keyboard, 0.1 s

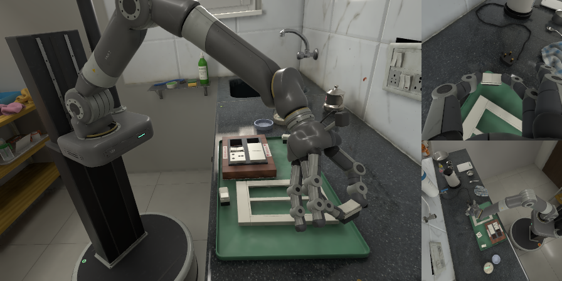R 232 348 360, 29 64 -72, -91 -5 -41, 39, tips 0 -33 175, 30 99 175, 0 30 178, -30 95 176. Base. Camera 444, -4 46 88, 100 9 0

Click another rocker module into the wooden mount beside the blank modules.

> a2 r2 w7 q4 x15
